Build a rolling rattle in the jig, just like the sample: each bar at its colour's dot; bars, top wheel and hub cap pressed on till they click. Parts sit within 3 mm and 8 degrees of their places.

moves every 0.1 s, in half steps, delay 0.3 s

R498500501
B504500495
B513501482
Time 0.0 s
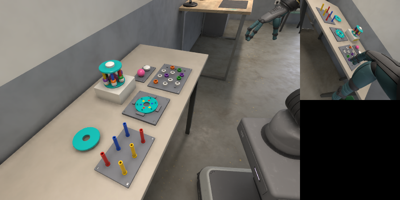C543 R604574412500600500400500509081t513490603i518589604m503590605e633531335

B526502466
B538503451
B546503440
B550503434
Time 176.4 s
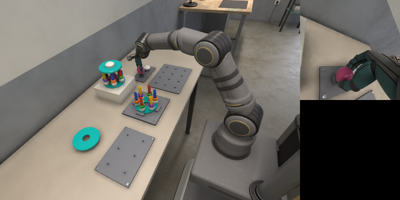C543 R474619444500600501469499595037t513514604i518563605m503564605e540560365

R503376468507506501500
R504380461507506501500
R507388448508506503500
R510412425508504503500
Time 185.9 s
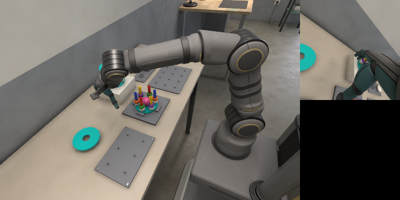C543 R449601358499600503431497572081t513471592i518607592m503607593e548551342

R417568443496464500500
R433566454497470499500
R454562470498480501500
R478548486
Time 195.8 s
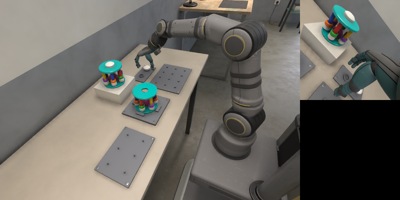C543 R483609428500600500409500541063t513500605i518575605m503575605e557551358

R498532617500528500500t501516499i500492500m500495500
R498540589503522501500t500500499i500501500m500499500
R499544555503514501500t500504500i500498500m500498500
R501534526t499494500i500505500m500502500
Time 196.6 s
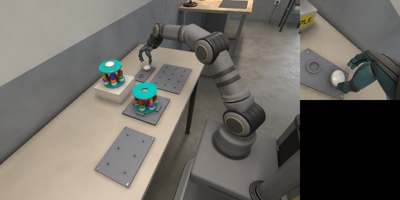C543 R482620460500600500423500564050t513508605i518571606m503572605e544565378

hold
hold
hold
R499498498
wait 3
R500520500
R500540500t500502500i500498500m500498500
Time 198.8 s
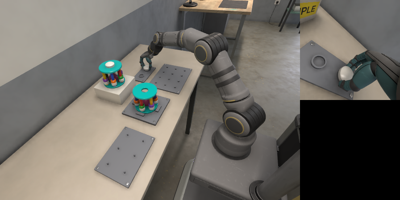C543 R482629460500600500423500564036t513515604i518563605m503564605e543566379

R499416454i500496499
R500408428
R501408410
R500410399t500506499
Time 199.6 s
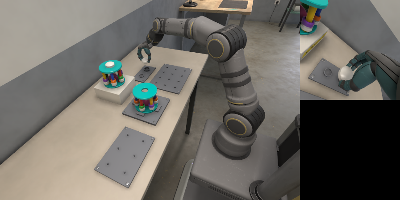C543 R482607443500600501423499564036t513515604i518563605m503564605e549556366

R500412393
R501432390
R501468385
R500508384
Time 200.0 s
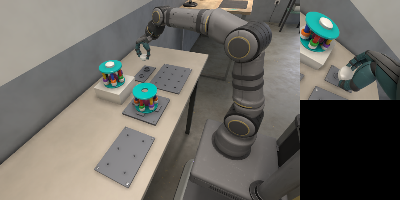C543 R483592424500600501423499564036t513515604i518563606m503563605e557550354

R500540384
R500560384
R501570385
R501570401
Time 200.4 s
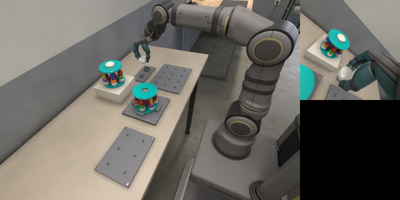C543 R483587405500600501423499564035t513515604i517562605m503563605e567547345

R501566429
R500552461
hold
Rt500506499i500497499m501498499
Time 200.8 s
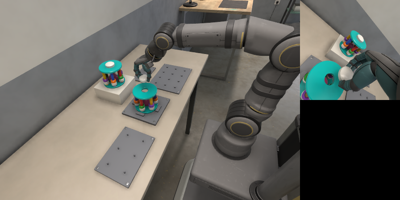C543 R483599386500600501423499564035t513515604i517562605m503563605e575547338

hold
Rm501498500
hold
hold
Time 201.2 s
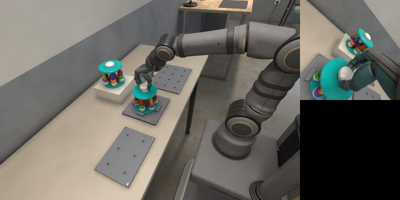C543 R483604382500600500423500564036t513514604i517563605m503563605e577548337

hold
R499502503
hold
hold
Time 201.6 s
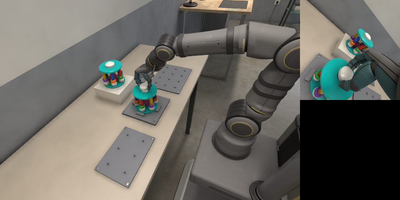C543 R483604383500600500423500564036t512515604i518563605m504563605e577548337

R499500503
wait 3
R498502501
R498506501
R498508501
R499510503
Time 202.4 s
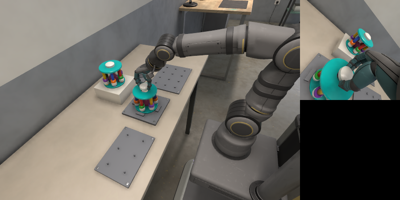C543 R483604383500600500423500564036t512515604i518563605m504563605e577548337

R501510502
R501510502
R501508502
R498506501
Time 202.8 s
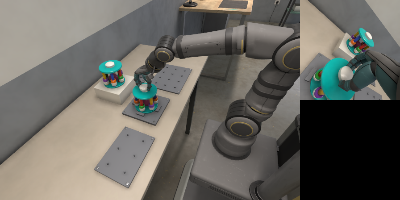C543 R483605383500600500423500564036t512515604i518563605m504563605e576548337

Rt501506499i500496500m500497499
hold
hold
R501500502t501505500i500497500m500498500
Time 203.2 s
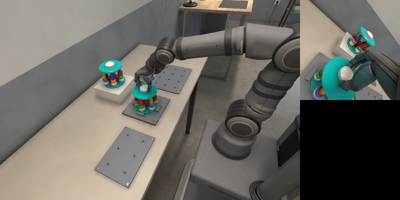C543 R483607383500600500423500564036t512515604i518563605m504563605e576548337

R501502502t500502500i500499500m500499500
Rt500499500i500501500m500501500
R501498502t500499500i500501500m500501500
R500486500t500498500i500502500m500502500
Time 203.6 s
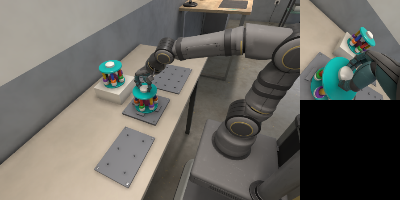C543 R483607383500600500423500564036t513514604i518563606m504563605e576548337

R498474501t500502500i500498500m500499500
R499474503t500506499i500495499m500497499
R500482504t500507499
R500492504t500502500i500498500m500498500
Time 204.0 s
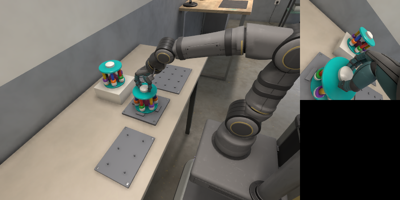C543 R483606383500600500423500564040t513513604i518565606m504565605e576548337

Rt500503501i500497501m500496501
hold
Rt500504500i500495500m500495500
Rt500501499i500497499m500499499
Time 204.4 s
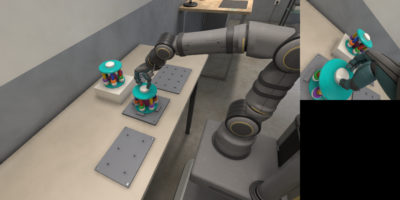C543 R483603383500600500423500564031t513518604i518560605m504562605e577548337

Rt500505499i500495499m500497499
Rt500501500i500499500m500498500
Ri500499500m500499500
Rt500504499i499497499m500498499
Rt500501500i500501500m500499500
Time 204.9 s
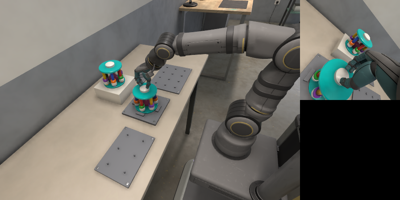C543 R483603383500600500423500564021t513522604i518554605m504557605e577548337

R499506503t500502500i500499500
R499512503t500505499i500498499m500499500
R498520501t500499500i500502500m500500501
R500524500
R500524500t500497501i500503501
Rm500501501
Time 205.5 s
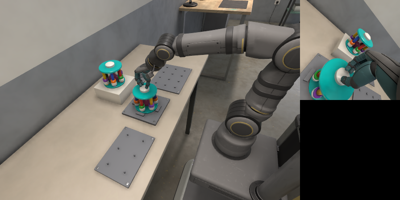C543 R483604383500600500423500564016t513525604i518553604m504555605e576548337

R500522500t500500501i500499500m500500501
Rt500505499i500496499m500499500
hold
hold
R499502503
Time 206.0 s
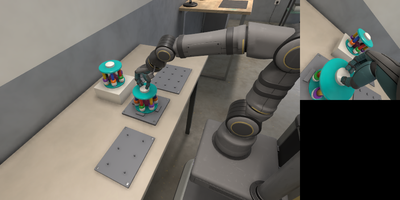C543 R483605383499600501423499564018t513524604i518555605m504555605e576547337

R501482502t501504500i500499500
R502462499t500495502i500507502m500507502
R506444495t500476503i500524503m500523503
R524436480t500464500i500531500m500528502
R543438465t500470498i500527497m500527499
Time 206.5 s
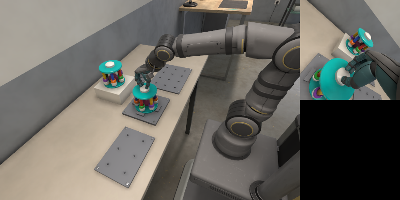C543 R483604383500600500423500564015t513526603i518553605m504555605e576548337

R563448450
R572462441t500493498i500507498m500508498
R566476448t500497499
R552484459
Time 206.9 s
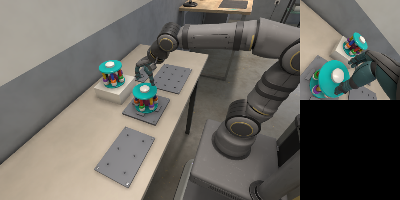C543 R487594380500600500423500564073t513497605i518582606m503581607e581548335

R529492476
R513496490
hold
hold
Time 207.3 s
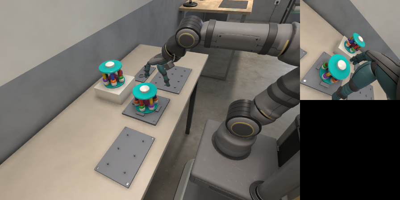C543 R498589371499600500423499564081t513490603i518589604m503589605e593553329

hold
hold
hold
hold
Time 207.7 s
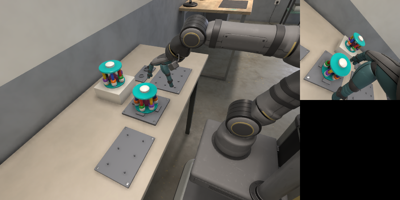C543 R500588370500600500423500564081t513490603i518589604m503589605e595553328

hold
hold
hold
hold
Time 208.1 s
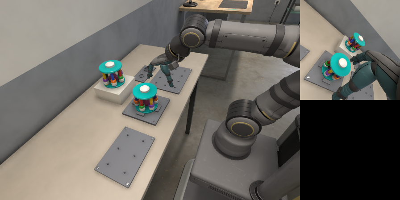C543 R500588370500600500423500564081t513490603i518589604m503589605e594553329

hold
hold
hold
hold
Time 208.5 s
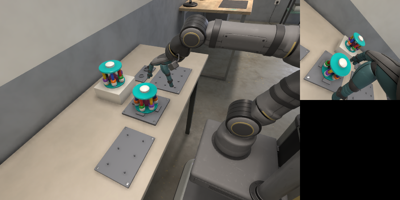C543 R500588370500600500423500564081t513490603i518589604m503589605e594553329

done
